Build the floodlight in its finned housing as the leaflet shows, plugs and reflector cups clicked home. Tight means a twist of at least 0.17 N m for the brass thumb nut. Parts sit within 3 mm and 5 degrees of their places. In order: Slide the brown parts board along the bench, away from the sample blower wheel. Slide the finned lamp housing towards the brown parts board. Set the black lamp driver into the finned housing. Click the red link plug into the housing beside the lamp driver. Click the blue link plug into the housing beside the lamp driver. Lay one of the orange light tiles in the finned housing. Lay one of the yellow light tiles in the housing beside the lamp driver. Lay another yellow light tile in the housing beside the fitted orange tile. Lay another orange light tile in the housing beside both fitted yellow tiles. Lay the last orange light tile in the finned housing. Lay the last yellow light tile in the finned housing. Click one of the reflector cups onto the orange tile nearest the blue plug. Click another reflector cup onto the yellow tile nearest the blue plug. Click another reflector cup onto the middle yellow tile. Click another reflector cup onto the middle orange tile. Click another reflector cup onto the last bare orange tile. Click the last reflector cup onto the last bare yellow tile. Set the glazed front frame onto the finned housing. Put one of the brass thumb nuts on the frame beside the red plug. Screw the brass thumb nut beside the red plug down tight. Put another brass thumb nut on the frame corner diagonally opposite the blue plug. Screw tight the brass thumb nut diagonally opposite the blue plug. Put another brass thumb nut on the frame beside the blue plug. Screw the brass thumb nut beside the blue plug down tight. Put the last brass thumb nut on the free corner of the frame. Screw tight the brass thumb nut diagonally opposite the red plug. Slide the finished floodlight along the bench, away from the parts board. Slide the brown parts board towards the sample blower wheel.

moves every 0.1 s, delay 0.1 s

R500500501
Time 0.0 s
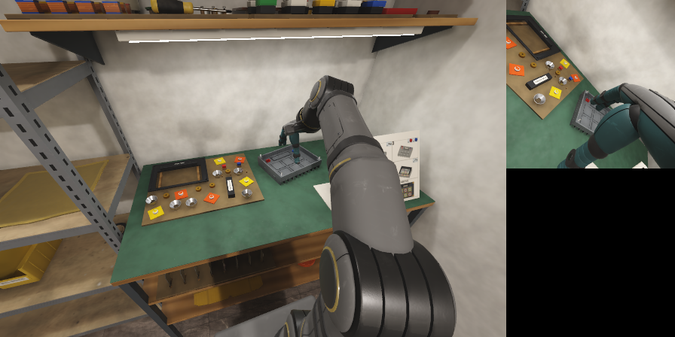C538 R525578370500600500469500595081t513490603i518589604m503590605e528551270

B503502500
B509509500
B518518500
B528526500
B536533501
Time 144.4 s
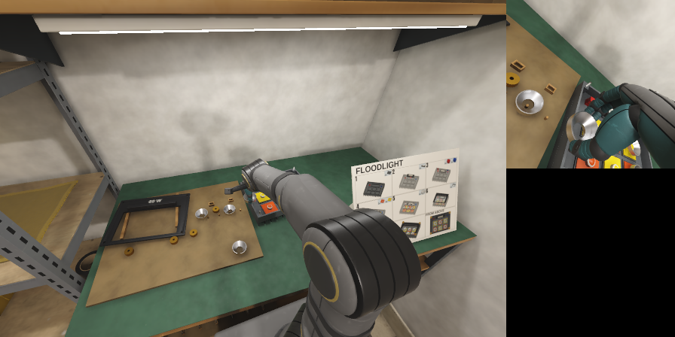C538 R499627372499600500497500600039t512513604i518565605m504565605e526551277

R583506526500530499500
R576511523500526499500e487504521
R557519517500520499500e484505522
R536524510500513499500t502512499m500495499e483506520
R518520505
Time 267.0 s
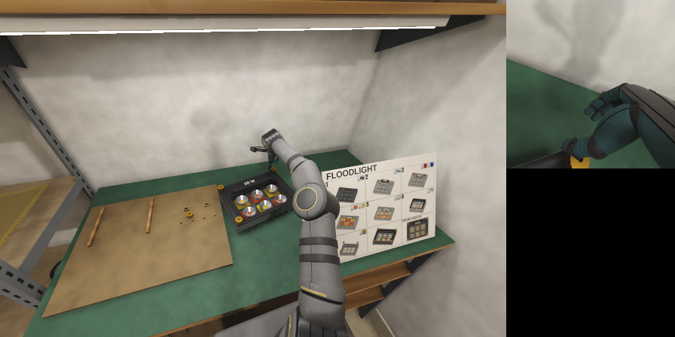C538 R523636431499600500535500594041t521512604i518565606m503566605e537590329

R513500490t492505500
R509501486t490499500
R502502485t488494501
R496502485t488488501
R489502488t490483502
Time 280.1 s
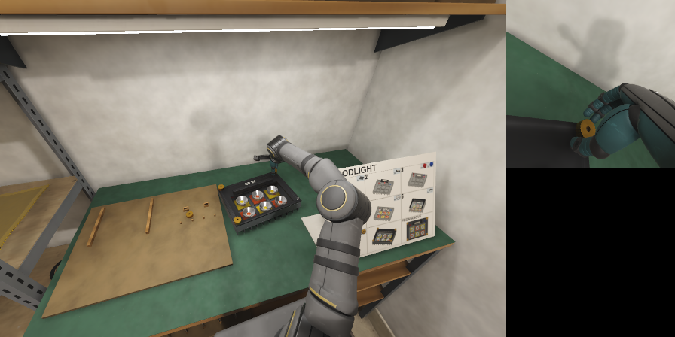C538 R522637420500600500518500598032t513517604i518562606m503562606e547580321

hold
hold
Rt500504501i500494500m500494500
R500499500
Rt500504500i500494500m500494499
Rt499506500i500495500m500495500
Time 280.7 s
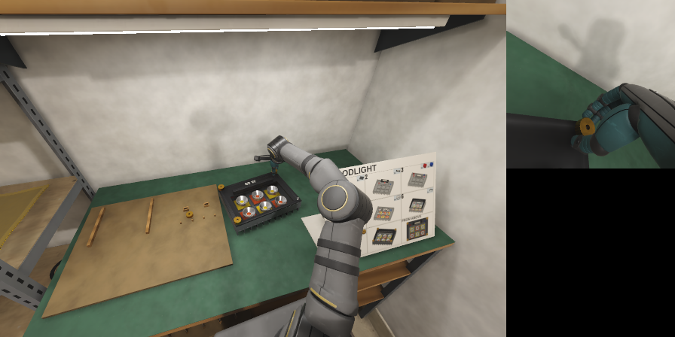C538 R523637420500600500518500598025t513520605i518557606m503557606e548580321

Rt500506499i500496499m500497499
Rt502521493i499486495m500493497
Rt504535483i499478490m501488494
Rt504535482i499478489m501488494
R501499501t504535482i499477489m501486494
Rt504534483i498478490
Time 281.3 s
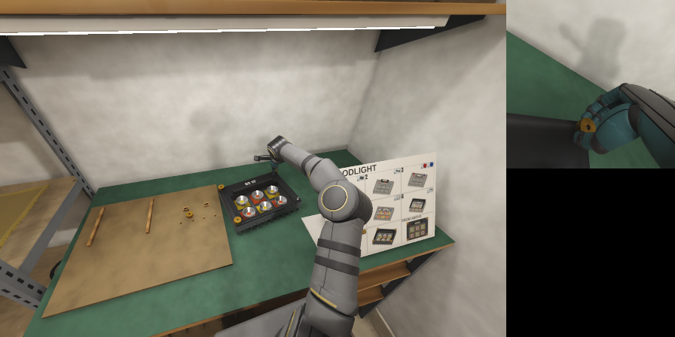C538 R523637420500600500518500598016t513525604i519552605m504554605e548580321

Rt503531485i498481492m500487495
Rt502526489i498485494m500490496
Rt502520493i497490497m500493498
Rt501515495i497494498m501494498
R502499500500506500500t501511497i499496499m501496499
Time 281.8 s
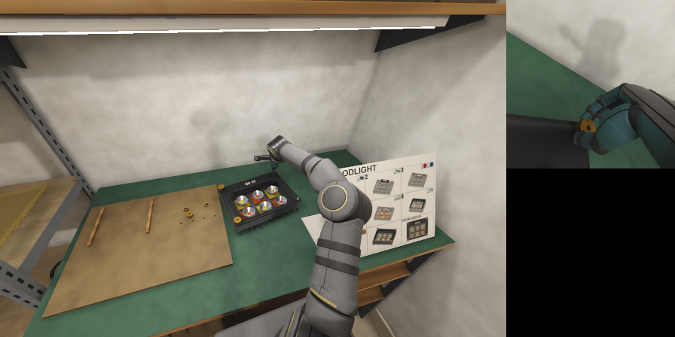C538 R522637420500600500518500598016t513524604i518552605m503554605e548580321

R502499501500517500500t501508498i499497499
R502499501500527500500t501507498
R502499501500534500500t502510498i499496499m500495498
R502499500500536500500t503515496i499493498m500493497
R502499499500537500500t505522492i499489496m500491496
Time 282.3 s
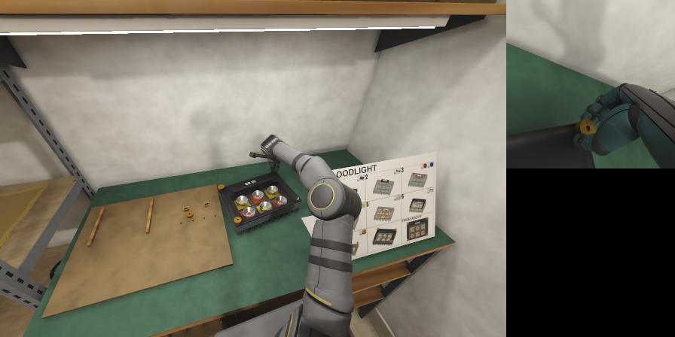C538 R523637420499600500544500590019t510522605i518553605m504555606e543580322

R501499499500537500500t507523492
R500499500500537499500i499488496m500493498
R500499500500531499500t509522493
R500499500500521499500t510521493
Rt512519494i499491497m500494497
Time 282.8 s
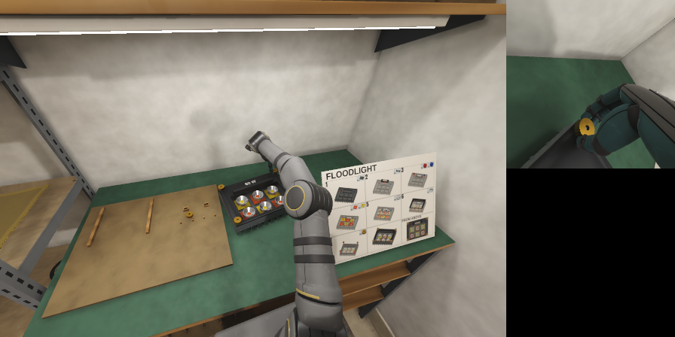C538 R523637420500600500579500561017t507523604i518552605m504553605e531586328

Rt512515496i499493498m500495498
Rt511512497i499495498m500496498
Rt510511498i499496499m500496499
Rt509510498m500497499
Rt505505499i499498499m500498499
Rt499500500i500499500m500499500
Rt500499500i500501500m500501500
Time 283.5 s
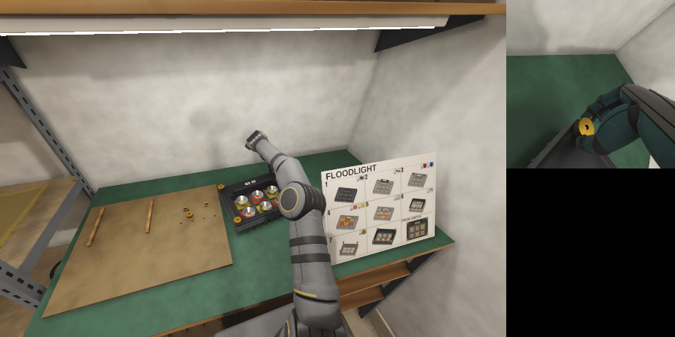C538 R523636420500600500583500556018t508522604i518553605m503554605e528588329

Rt500499500m500502500
Rt501498500i500502500m500503500
Rt501497500i500503500m500503500
Rt503495500i500507500m500506500
Rt504496500
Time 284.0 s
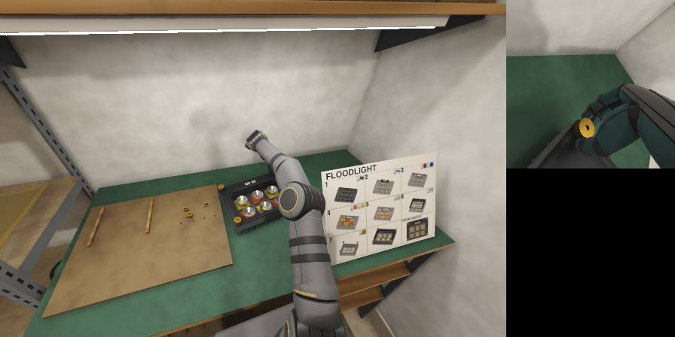C538 R523636420500600500583500556024t507519604i518556605m503557605e528588329

Rt504498500
Rt503500500
hold
hold
R501500500500490500500e514492495
R500500500500471500500
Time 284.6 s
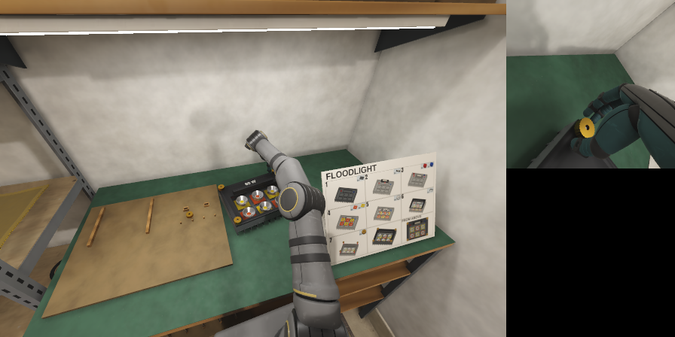C538 R523636420500600500583500556033t512516604i518562605m503562605e528588329

R500499500500453501500
R500499499500442501500
R499498499501448500500
R500498499502465500500
hold
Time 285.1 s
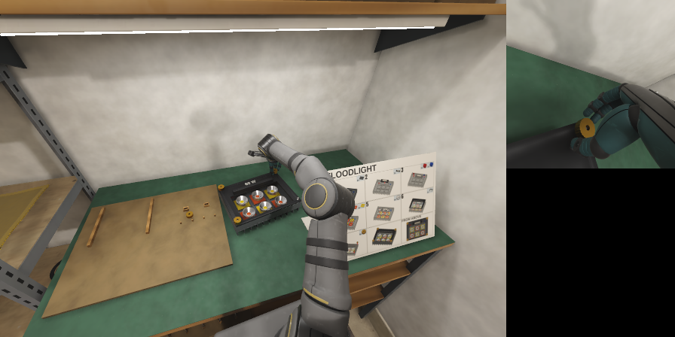C538 R523637420500600499543501590033t512516604i518562605m503562605e541580323

hold
R500500500
hold
hold
Rt501505500i499495500m500495500
hold
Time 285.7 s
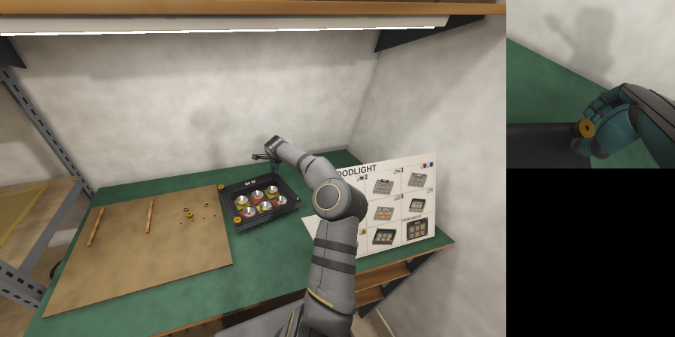C538 R523637420500600501528499596033t512516604i518562605m503562605e545579321

R500500500t500505500i500495500m500495500
R500500500499500500500t500504500i500494500m500494500
Rt500501500i500499500m500499500
Rt501512496i500492497m500497498
Rt503528489i499483493m501492496
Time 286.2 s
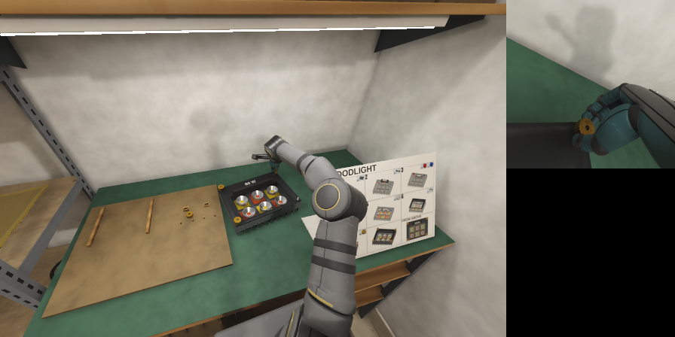C538 R523637420500600500528500596021t513521605i518555606m503555606e545579321

Rt505540478i499474487m501486493
Rt506541475i499474486m501485493
Rt507543472i499472484m500484492
hold
Rt506540475i499474486m501485493
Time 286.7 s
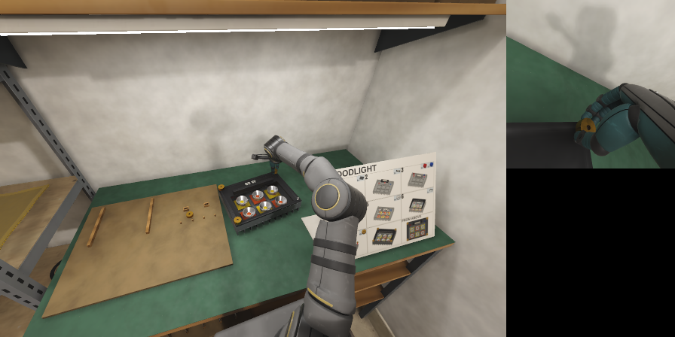C538 R522637420500600500528500596015t513525603i518552604m503554604e545579321

Rt505537479i499477489m502487494
Rt504532484i499481491m501488495
R502499501500507500500t503528487i499484493m500490496e498502502
R502499501500518500500t503524490i500486495m501492497
R502499501500529500500t502522491i500488495
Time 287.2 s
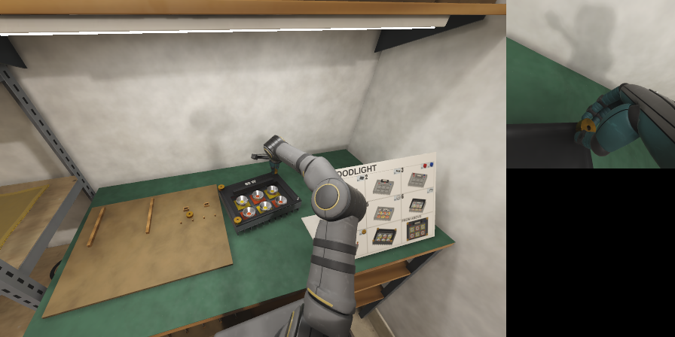C538 R522637420499600500531500595016t512525604i517552604m503554605e545579321

R502499500500537500500t503521492i500489496m501493497
R502499500500540499500t505522492i499489496m500492497
R503499500500541499500t508528488i499485494m500488495
R503499500500541499500t510533484i498482492m500486494
R504499500500541499500t512534483m500486494
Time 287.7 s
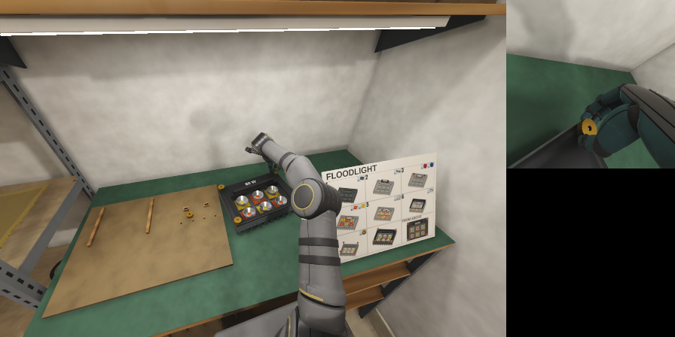C538 R522637421499600500571501571016t506525603i519550604m504556605e535583326

R504499498500535499500t514536482i499480491m501483493
R503499496500524499500t517536482
Rt519535483i502483493
Rt520532486i501487495m499485494
Rt520527489i499491496m498487495
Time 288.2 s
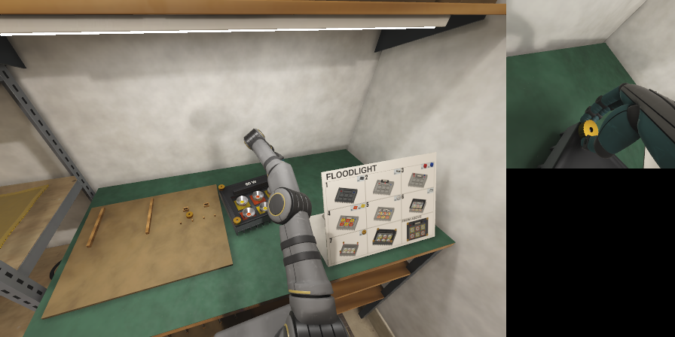C538 R523637420500600500591500542014t503525603i519548603m505556605e522595331

Rt519522492i497493497m499489496
Rt517517495i497495498m500491497
Rt508509499i499497499m500495499
Rt490496501i501500500m500499500
Rt488490502i502501500m501501500
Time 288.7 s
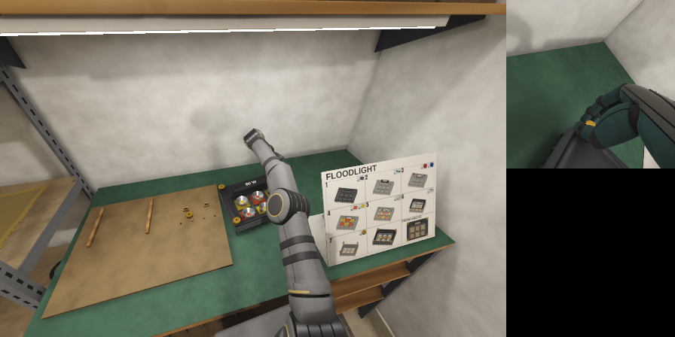C538 R523637420500600500591500541007t519533602i518549604m502556606e521596331

Rt489490501i501502500m501502500
Rt490493499i501503500m501502499
Rt493496499i500503500m500502499
Rt499492500i500511501m500508499
Rt503487501i500519501m500514500
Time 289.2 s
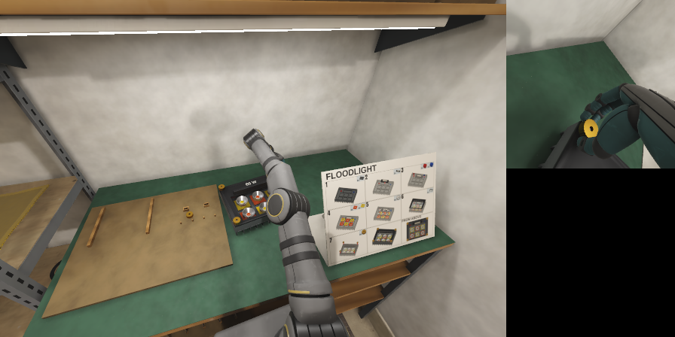C538 R523637420500600500592500540022t506521603i520553604m503560605e521596332

Rt505489501i498515501m500510500
Rt505493501i498508500m500503500
Rm500498500
hold
R500494500t501500500
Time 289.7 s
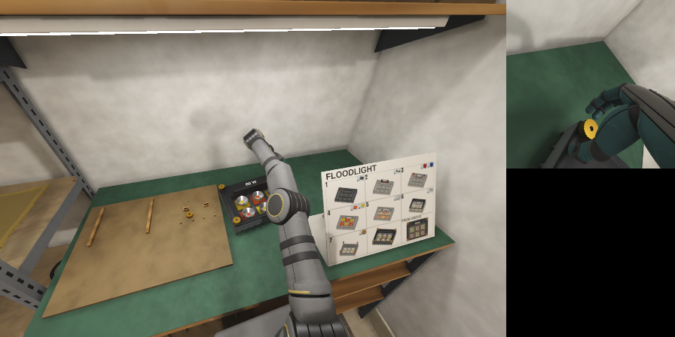C538 R523637420500600500592500540048t512509604i518569605m503570605e521596332

R499483500
R487475497500498500500
R466474491500494500500
R445478486500489500500
R430485482500484500500e489476488
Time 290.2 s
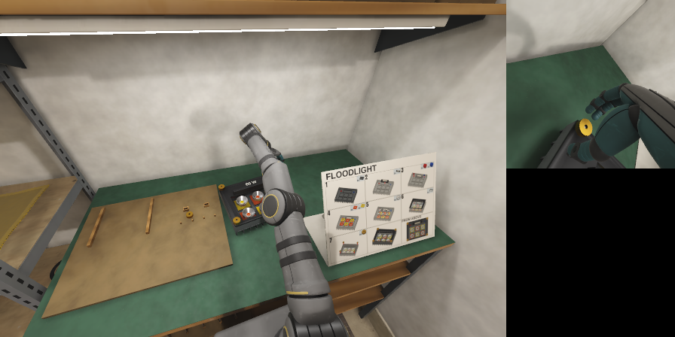C538 R517630419500600500590500543047t512509604i518569605m503569605e518596331

R423491479500481500500e488478488
R420496477500479500500
R419498473500477501500
R420500468500476501500
R424501461500475501500
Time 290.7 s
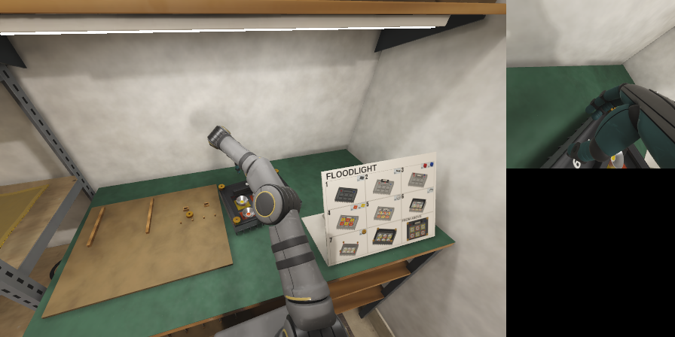C538 R487627411500600500576500566047t512509604i518569605m503569605e513587326

R427502456500474501500e496477485
R431503450500474501500e498477484
R435504445500475500500e498479484
R439506441499476500500e497481484
R442508438499477500500e494484485
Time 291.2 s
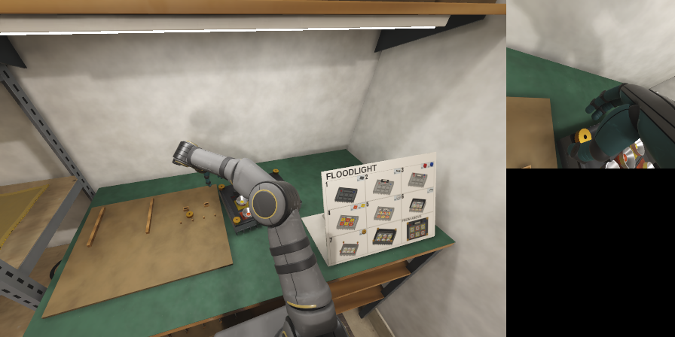C538 R459628392500600500549500587047t512509604i518569605m503569605e511578320

R446514441499479501500
R452523446499481501500
R464531459500485500500
R478535475500489500500
R490530488
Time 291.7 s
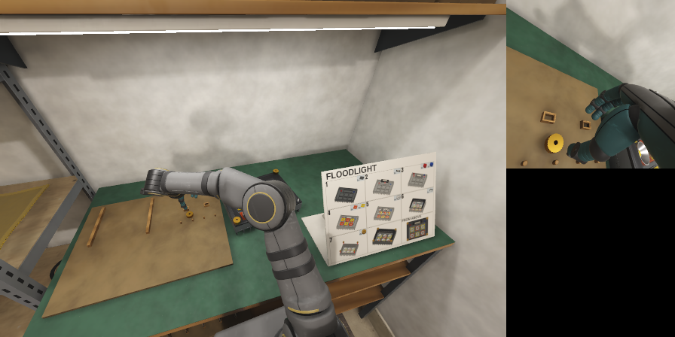C538 R440636372500600500525500597047t512509604i518569605m503569605e508574316

hold
R500509499
hold
hold
hold
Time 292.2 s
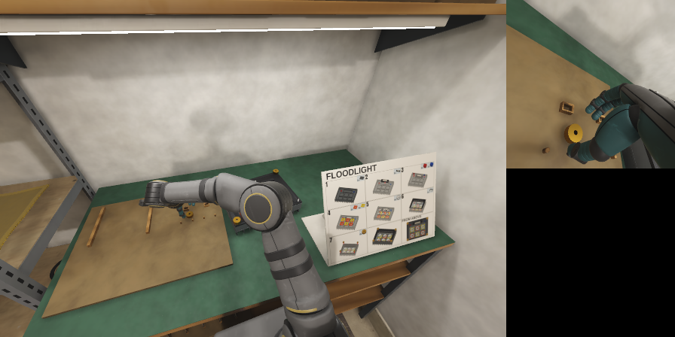C538 R438643370500600500521500598047t512509604i518569605m503569605e506575316

hold
hold
hold
R502499501
hold
hold
R501499501
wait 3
R501508500t501505500i500495500m500495500
R502516500
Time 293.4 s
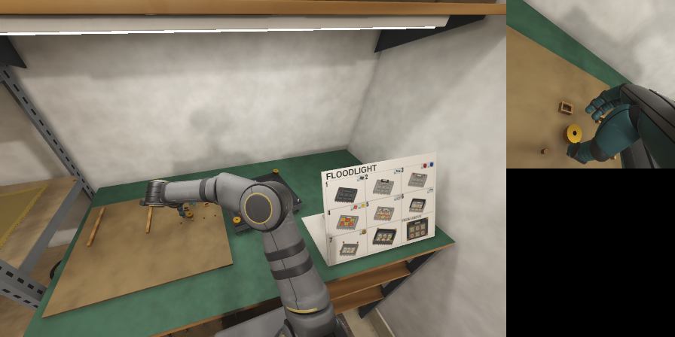C538 R438642370500600500521500598047t512509604i518569605m503569605e506575316

R502521501t500505500i500495500m500495500e500508507
R501520501t500504500i500495500m500495500
R501514501t500504500i500496500m500495500
Rt500504500i500495500m500495500
Rt500504500i500496500m500495500
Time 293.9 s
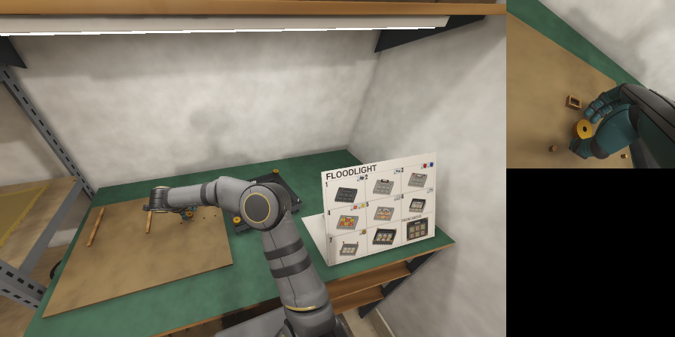C538 R439649370500600500521500598033t513516604i518562605m503561605e506577318

Rt500504500i500496500m500495500
R501500500t500504500i500496500m500495500
Rt500505500i500496500m500495500
Rt500505500i500496500m500495500
R501498500t500499500i500495500m500500499
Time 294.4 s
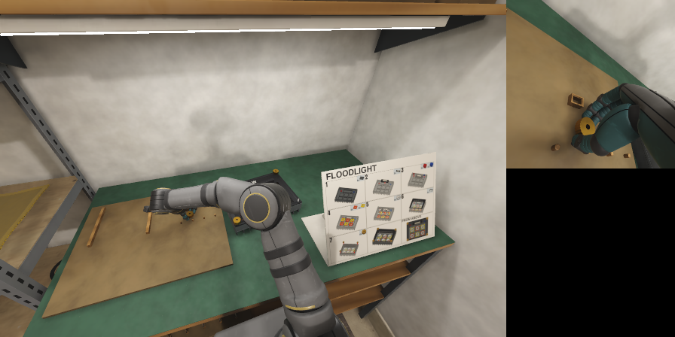C538 R439650370500600500521500598021t513521605i518555605m503554606e506578318

R501489500t500504499i500499500m500499499
R501476500t500509498i500497499m500497499
R505459501500502500500t501512497i500496498m500496499
R513447502500505500500t501508498i500496499
R532449504500509500500t501508498m501495498
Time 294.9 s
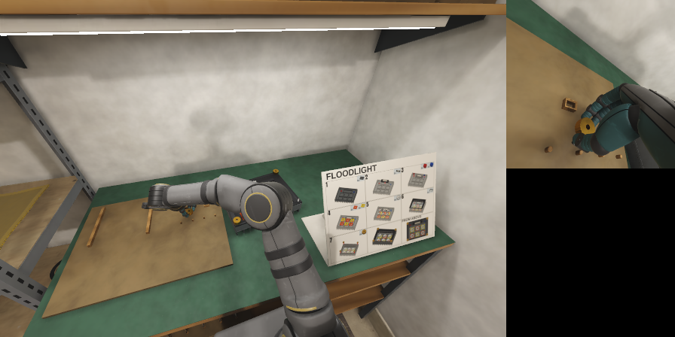C538 R439644370500600500521500598019t513522604i518554605m503554606e507575317

R552459506500511500500t500508498i499495498e533473483
R569473507499513500500t500510498i499494498
R578485508499515500500t500511497m500495498
R582491508499516500500
R583495508500517500500t501512497
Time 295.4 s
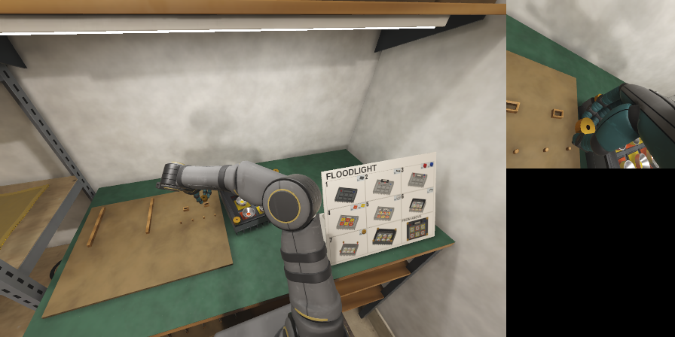C538 R458629372499600500535500594019t513522604i518554605m504553605e518565310

R583495508500517499500i500494498m500494498e527481470
R583496509500518499500e523484472
R583496509499518499500
R584496509499518499500
R584496509500518500500
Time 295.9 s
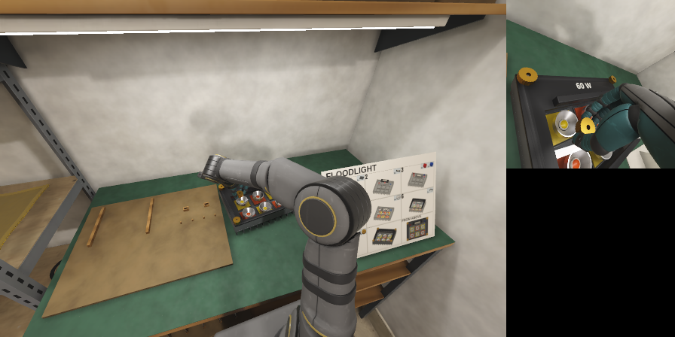C538 R490627376499600500556500583018t513523604i518553605m503553605e529557298

R583495509500517500500
R583495508500516500500
R582496508500515499500t500508498i500496499m501496498
R579497508500513499500e513500495
R573500508500511499500
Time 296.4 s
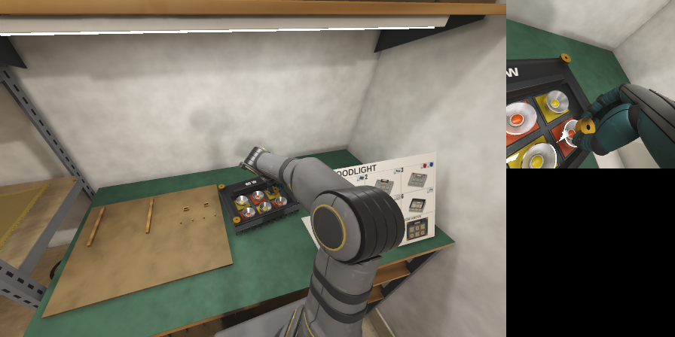C538 R522626379499600500573501568018t513522604i518553605m503553605e533554290

R556507506500508500500
R538514504500506500500
R520513502
hold
hold
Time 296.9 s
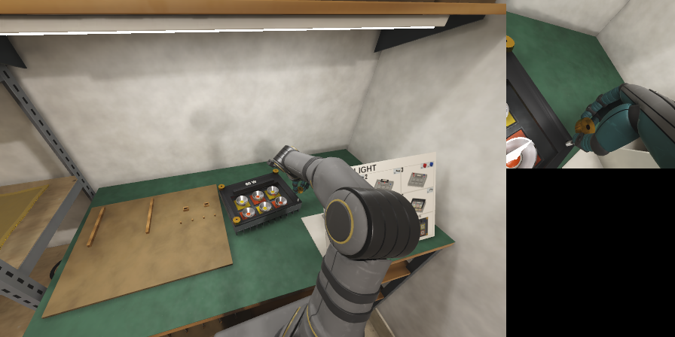C538 R543629381499600500580501560019t513522604i518553605m504553605e537555291

hold
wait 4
R499500500
hold
hold
hold
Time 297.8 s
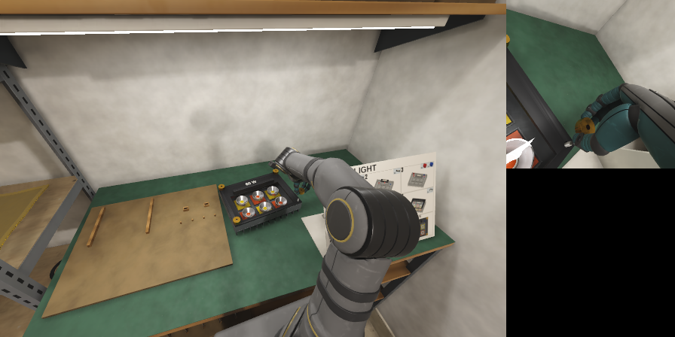C538 R544629381500600500581500559019t513522604i518553605m504553605e538555291

hold
R497503496499500499500
R494506492
R494510492498500498500
R495512494
R498512497
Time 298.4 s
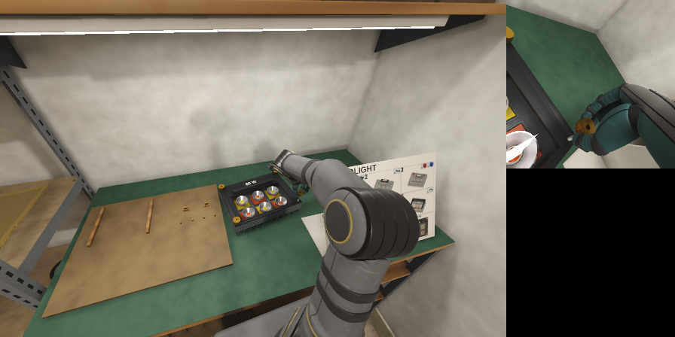C538 R543631380501600499581500559019t513522604i518553605m504553605e537555291

R499511499
R500509500
R500508500
R500506500
hold
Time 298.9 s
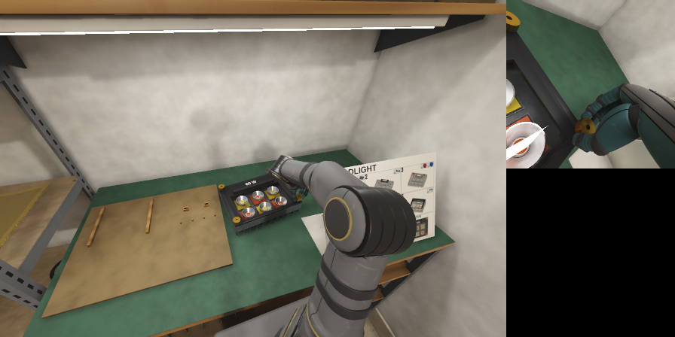C538 R542635379502600498581500559019t513522604i518553605m504553605e537555292

Rt502509498
hold
Rt502510498i499496499m500495499
Rt501511498i499495499m500494499
Rt501509498i499496499m500496499
Rt500503499i500499499m500498499
Rt500499500i501500500m500501500
Rt500498500i501501500m500501500
Rt500498500i500502500m500502500
Rt500498500i500503500m500503500
Rt500495500i500506500m500508499
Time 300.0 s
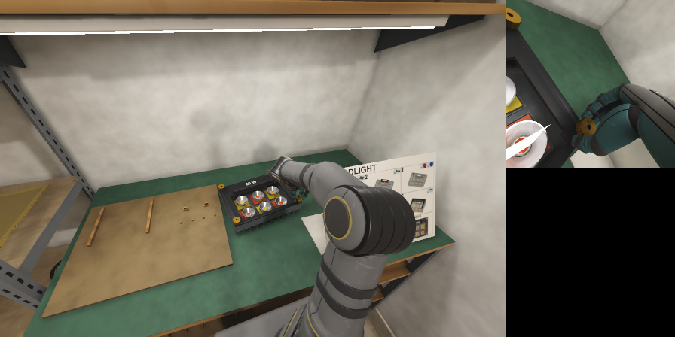C538 R542636379502600498581500559023t513520605i518555605m504555605e537556293

Rt500493500i500509501m500509500
hold
Ri499505500m500504500
hold
hold
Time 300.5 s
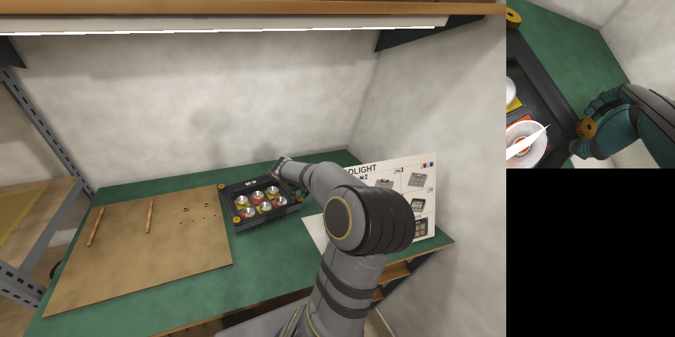C538 R542636379502600498581500559039t513513605i518565605m504565605e537556293

hold
R504499502501500501500
R507498505502500502500
R508498510
R506498515
R506500516
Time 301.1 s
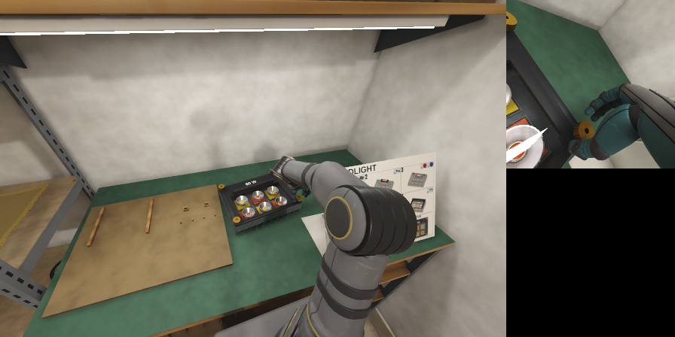C538 R543636380500600499581500559040t513513605i518565605m504565605e538556293

R508500515t500502500
R511500511
R514500508t500506500
R516500502t498508499
R516501497t496509499
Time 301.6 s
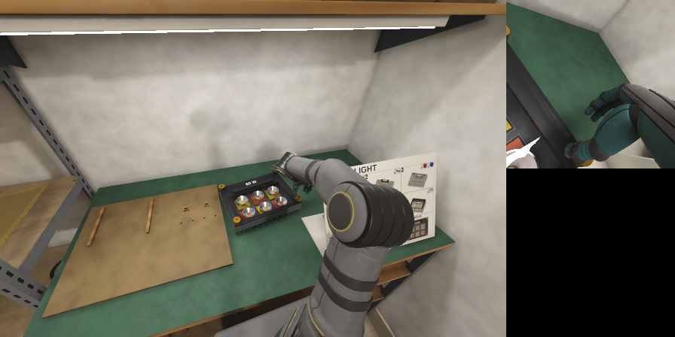C538 R546636385500600500581500559045t516508605i518565605m504565605e541558296

R513501491t494509499
R510501487t491508499
R505501484t488503500
R498501484t489497500
R491501487t491492501
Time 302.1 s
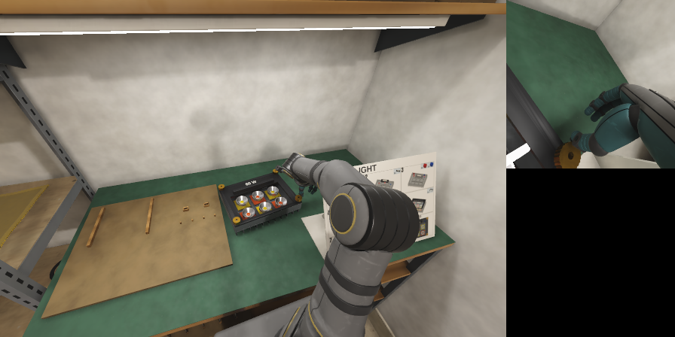C538 R550636383500600500581500559029t515523603i518565605m504565605e540557294

R487501492t495490501
R485501498t499488501
R485501503t502489501e502502504
R487501508t505490501
R491500512t508494501
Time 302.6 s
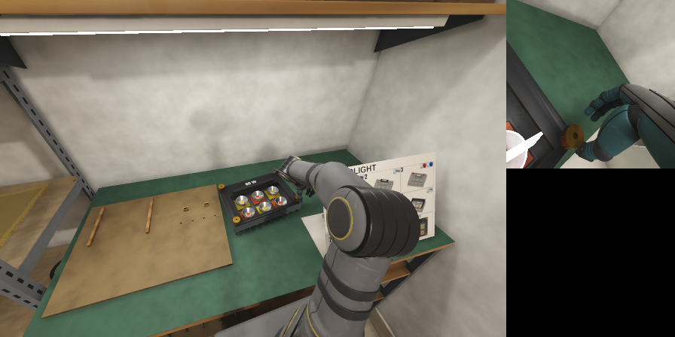C538 R547636380500600500581500559038t504514603i518565605m504565605e538555292

R497500515t510498501
R502500515t510502501
R508501512t508506501
R512500508t506508500
R514500502t503510500
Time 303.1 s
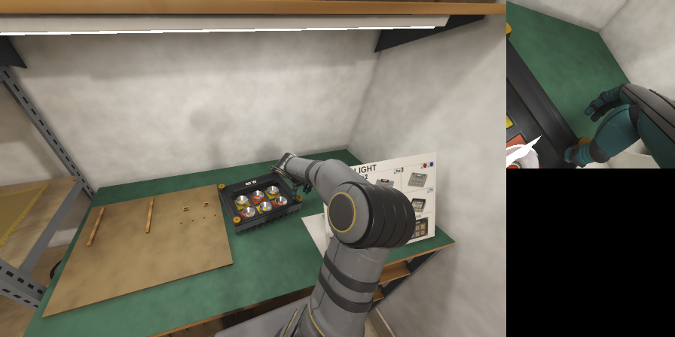C538 R545636384500600500581500559048t514504605i518565605m504565605e541558296

R515500497t500510500
R513500492t497510499
R510500488t494508499
R505501485
R499501484t490499500
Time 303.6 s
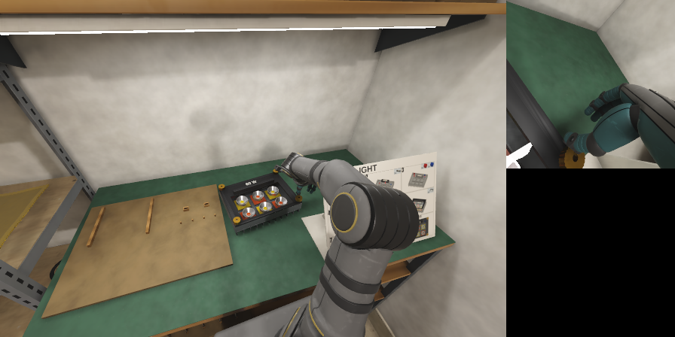C538 R550636384500600500581500559034t523518604i518565605m504565605e541557295

R492502487t488494501
R487502490t488489502
R484502496t491484502
R483502502t496482502
R486501508t501483502
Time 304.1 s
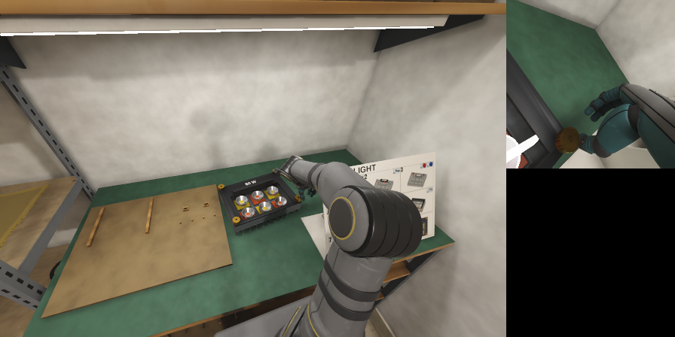C538 R548636380500600500581500559030t506523603i518565605m504565605e538555292

R491501512t505488501
R497501514t509494501
R503500514t509499501
R508500511t507503501
R512500508t506507501
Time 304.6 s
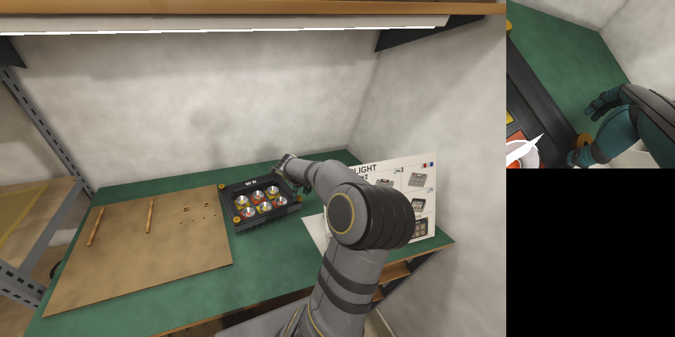C538 R545636383500600500581500559050t509502604i518565605m504565605e540557296

R514500503t504511500
R514500498t501513500
R513500492t497514499
R510501488t494513499e500495489
R506501485t492510499e498494488
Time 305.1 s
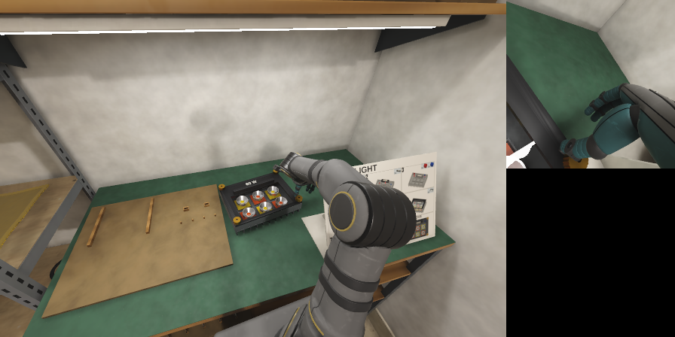C538 R549636385500600500581500559043t523509604i518565605m504565605e541557296

R500501484t490504500e496494487
R493502486t488497501
R487502490t487491501
R484502496t488486502
R483502501t493482502
